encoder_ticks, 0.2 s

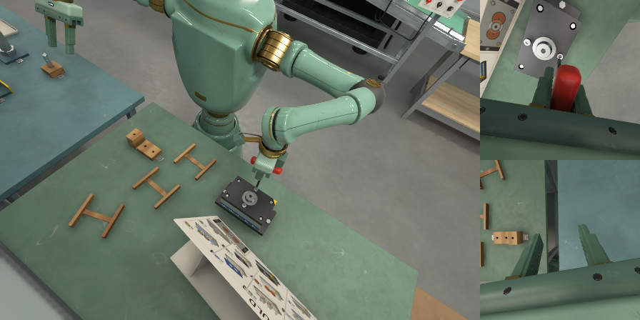R joints 102 64 -65 123 -132 116 9, 465 -272 311, 46 8 -88, 18 -98 0, 51. L joints 140 79 -126 114 -117 113 -82, 397 411 205, 0 0 -100, -98 -21 0, 20. Torso joints 323. Base. Camera 772 482 798, -52 -20 -83, -54 83 14
3210,2780,1303,3451,545,3364,2150,51,3646,2944,611,3346,712,3333,1113,20,323,0,0,2048

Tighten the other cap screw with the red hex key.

3210,2781,1303,3451,546,3364,2150,51,3604,2935,669,3325,703,3359,1366,1,323,0,0,2048
